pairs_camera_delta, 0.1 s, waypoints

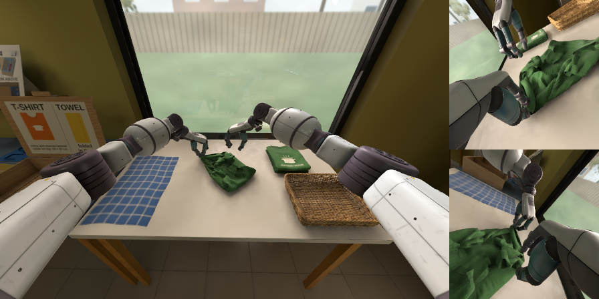R 58 -19 856, -8 80 60, -92 -29 26, 40, tips 21 28 153, 30 88 154, 6 88 154. L -141 30 914, 5 81 58, -94 23 -25, 0, tips 23 -49 153, 39 -62 155, 6 -61 154. Base. Head 0 35. Camera 582, 0 -82 -57

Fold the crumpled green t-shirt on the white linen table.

R: position x=-36 y=+23 z=-13 rotation rx=+0.2 ry=+0.3 rz=+0.8 grip=-1 thumb thumb_x=+0 thumb_y=+1 thumb_z=+0 index index_x=+0 index_y=+0 index_z=+0 middle middle_x=+0 middle_y=-1 middle_z=+0 | L: position x=+0 y=+0 z=+0 thumb thumb_x=+2 thumb_y=-23 thumb_z=-10 index index_x=-10 index_y=+17 index_z=-8 middle middle_x=+0 middle_y=+8 middle_z=-4 | base forward=-1 left=+1 turn_left=+0.0 | head pan=-0.5 tilt=+0.0
